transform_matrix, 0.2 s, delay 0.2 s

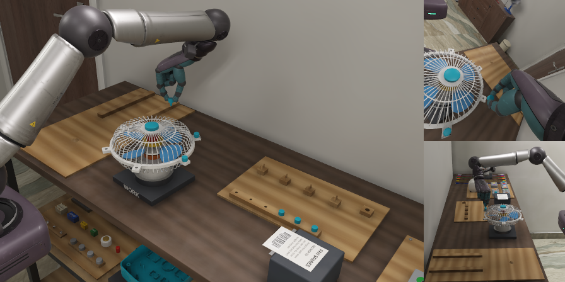R 598 -6 212, 0 0 -100, -37 93 0, 3, tips 15 34 124, 16 57 125, 7 45 63, -10 43 56, -22 42 51. Base. Camera -213 -782 751, 68 52 -52, 63 -78 3
matrix: -0.929 -0.370 0.000 0.598 -0.370 0.929 0.000 -0.006 0.000 0.001 -1.000 0.212; gripper: 0.003; thumb: 0.015 0.034 0.124; index: 0.016 0.057 0.125; middle: 0.007 0.045 0.063; ring: -0.010 0.043 0.056; little: -0.022 0.042 0.051
base: 0.000 0.000 0.000

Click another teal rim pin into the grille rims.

matrix: -0.896 -0.445 -0.005 0.599 -0.445 0.896 0.006 0.016 0.002 0.007 -1.000 0.167; gripper: 0.000; thumb: 0.017 0.048 0.119; index: 0.018 0.043 0.120
